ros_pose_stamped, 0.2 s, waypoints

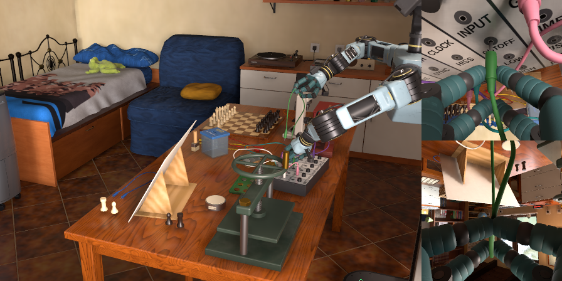R 471 -16 1137, 61 61 -50, -71 71 0, 0, tips 19 -5 109, 19 7 109, -19 7 129, -19 -7 129. L 477 -23 864, 46 -46 -76, 71 70 1, 5, tips 19 10 131, 19 -12 131, -19 -5 130, -19 6 130. Base. Camera 125 1833 1650, 34 -87 -36, -93 -36 0
right_pose: {position: {x: 0.4705, y: -0.0158, z: 1.1371}, orientation: {x: -0.331, y: 0.800, z: 0.192, w: 0.462}}
right_gripper: {position: 0.0000}
right_thumb: {thumb_x: 0.0186, thumb_y: -0.0047, thumb_z: 0.1088}
right_index: {index_x: 0.0186, index_y: 0.0067, index_z: 0.1092}
right_middle: {middle_x: -0.0186, middle_y: 0.0067, middle_z: 0.1292}
right_ring: {ring_x: -0.0186, ring_y: -0.0065, ring_z: 0.1293}
left_pose: {position: {x: 0.4770, y: -0.0230, z: 0.8637}, orientation: {x: 0.366, y: 0.864, z: -0.129, w: 0.322}}
left_gripper: {position: 0.0054}
left_thumb: {thumb_x: 0.0186, thumb_y: 0.0099, thumb_z: 0.1313}
left_index: {index_x: 0.0186, index_y: -0.0117, index_z: 0.1311}
left_middle: {middle_x: -0.0186, middle_y: -0.0052, middle_z: 0.1300}
left_ring: {ring_x: -0.0186, ring_y: 0.0065, ring_z: 0.1299}
base: {forward: 0.0000, left: 0.0000, turn_left: 0.000}

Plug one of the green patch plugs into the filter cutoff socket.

right_pose: {position: {x: 0.4704, y: -0.0148, z: 1.1306}, orientation: {x: -0.331, y: 0.800, z: 0.192, w: 0.462}}
right_thumb: {thumb_x: 0.0186, thumb_y: 0.0081, thumb_z: 0.0977}
right_index: {index_x: 0.0186, index_y: -0.0134, index_z: 0.0883}
right_middle: {middle_x: -0.0186, middle_y: 0.0031, middle_z: 0.1278}
right_ring: {ring_x: -0.0186, ring_y: -0.0030, ring_z: 0.1279}
left_pose: {position: {x: 0.4773, y: -0.0226, z: 0.8571}, orientation: {x: 0.366, y: 0.864, z: -0.129, w: 0.321}}
left_gripper: {position: 0.0000}
left_thumb: {thumb_x: 0.0186, thumb_y: 0.0014, thumb_z: 0.1279}
left_index: {index_x: 0.0186, index_y: 0.0007, index_z: 0.1259}
left_middle: {middle_x: -0.0186, middle_y: 0.0032, middle_z: 0.1259}
left_ring: {ring_x: -0.0186, ring_y: -0.0029, ring_z: 0.1253}
base: {forward: 0.0001, left: -0.0001, turn_left: 0.000}
